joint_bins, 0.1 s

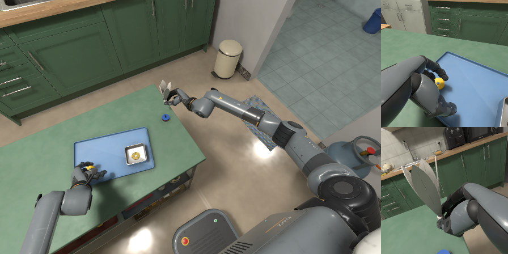R joints 44 38 -45 64 -141 18 -95, 754 -86 86, 41 71 -57, 89 -46 6, 6, tips 17 35 123, 25 59 126, 6 57 124, -14 43 57. L joints 17 76 -33 98 -130 36 -93, 587 320 61, 29 -48 -83, -77 -63 9, 33, tips 16 -12 124, 27 -80 125, 6 -44 75, -13 -40 66. Torso joints 666. Base. Camera 230 133 834, 39 -29 -87, -50 -87 6

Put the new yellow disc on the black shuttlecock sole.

128 128 128 128 128 128 128 0 128 128 128 128 128 128 128 128 128 128 128 128 125 133 122 118 156 108 107 92 128 128 128 128 127 128 128 128 128 128 128 128 128 128 128 128
